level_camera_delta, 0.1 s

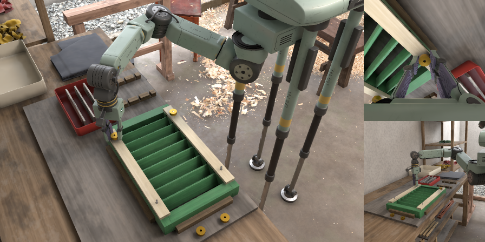R -235 878 820, 0 100 0, -98 0 20, 25. Base. Camera 981, 0 71 71, 100 0 0

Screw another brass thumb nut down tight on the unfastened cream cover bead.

R499501502501560500475 B500500500
